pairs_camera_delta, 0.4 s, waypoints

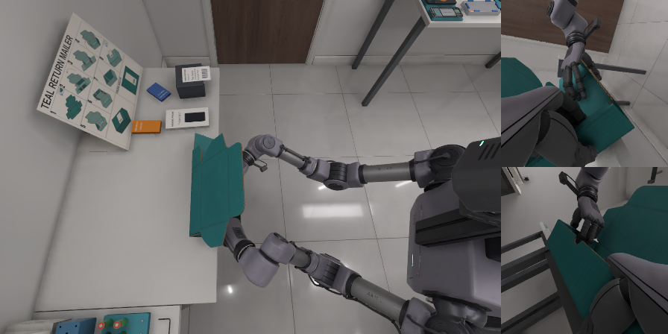R -112 84 927, -72 60 36, -15 38 -91, 96, tips 16 -8 124, 26 106 124, 5 106 125, -16 106 122, -39 101 104. L -105 213 808, -71 25 66, 3 94 -33, 17, tips 14 -29 123, 22 -61 123, 5 -61 122, -12 -44 59, -27 -38 57. Base. Camera 1667, 3 -40 -91

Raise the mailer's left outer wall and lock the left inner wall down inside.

R: position x=-7 y=+9 z=+12 rotation rx=-1.1 ry=+0.5 rz=-1.2 grip=-12 thumb thumb_x=+0 thumb_y=-1 thumb_z=+0 index index_x=+0 index_y=+0 index_z=+0 middle middle_x=-1 middle_y=-16 middle_z=+1 ring ring_x=+0 ring_y=+0 ring_z=+0 little little_x=-1 little_y=+1 little_z=-1 | L: position x=-3 y=+5 z=+1 rotation rx=+0.6 ry=+0.8 rz=-0.2 grip=-15 thumb thumb_x=+6 thumb_y=-43 thumb_z=-23 index index_x=-1 index_y=+15 index_z=-6 middle middle_x=+0 middle_y=+13 middle_z=-5 ring ring_x=+0 ring_y=+0 ring_z=-1 little little_x=+0 little_y=+0 little_z=-3 | base forward=+0 left=+0 turn_left=+0.0
